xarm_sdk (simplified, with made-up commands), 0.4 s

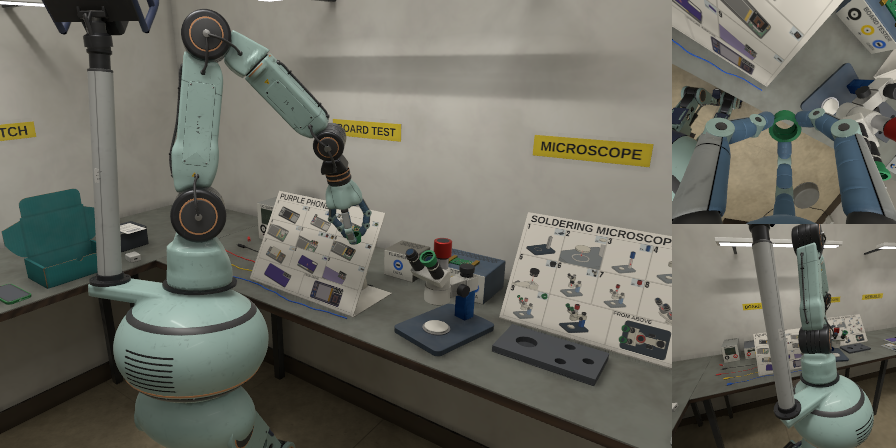R 206 -291 253, 22 -15 -96, -29 -95 8, 29, tips 0 -21 145, 19 12 146, -21 13 145. Base. Camera -991 -649 686, 90 30 -31, 32 -95 -1
arm.set_servo_cartesian([206.2, -290.8, 253.2, 175.0, -14.8, -15.7])
arm.set_gripper_position(176)
arm.move_thumb(0.0, -20.8, 145.1)
arm.move_index(19.3, 12.0, 145.8)
arm.move_middle(-21.0, 12.9, 145.4)
base.move(0.0, 0.0, 0.0)

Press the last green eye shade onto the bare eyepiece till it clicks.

arm.set_servo_cartesian([160.4, -379.7, 278.9, 173.1, -28.8, -21.9])
arm.set_gripper_position(160)
arm.move_thumb(0.0, 13.5, 121.8)
arm.move_index(-22.5, -13.8, 106.8)
arm.move_middle(22.3, -11.3, 107.1)
